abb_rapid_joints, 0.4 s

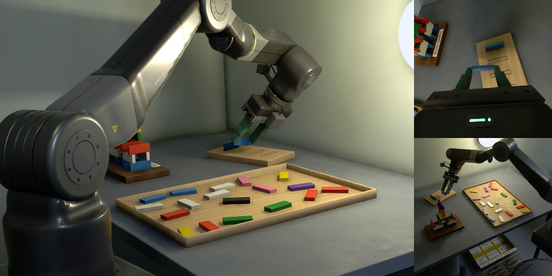R joints -20 71 29 43 81 -77, 722 343 859, -20 64 -74, 98 6 -20, 51. Torso joints 415. Camera -334 -836 1194, 61 76 -20, 77 -63 -5
MoveAbsJ [-19.5,71.3,28.6,42.8,80.9,-77.1], vmax, fine, tool0;
g_MoveTo 51.0;
Set_torso [414.9];

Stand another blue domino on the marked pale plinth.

MoveAbsJ [-20.3,76.0,21.6,45.4,77.1,-87.7], vmax, fine, tool0;
g_MoveTo 45.1;
